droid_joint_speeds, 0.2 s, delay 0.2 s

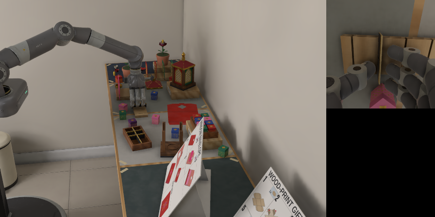R joints -46 71 -36 56 16 74 74, 692 348 46, 1 -3 -100, 15 -99 3, 15, tips 0 -20 175, 30 19 178, 0 18 178, -30 19 178. Torso joints 792. Base. Camera 775 -1816 1087, 3 89 -45, 100 -3 0

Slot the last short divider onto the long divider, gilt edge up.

[0.00, 0.00, 0.00, 0.00, 0.00, 0.00, 0.00, 0.90, 0.000, 0.000, 0.000, 0.000, 0.000, 0.000, 0.000, 0.000, 0.000, 0.000, 0.000, 0.000, 0.000, 0.000, 0.000, 0.00]
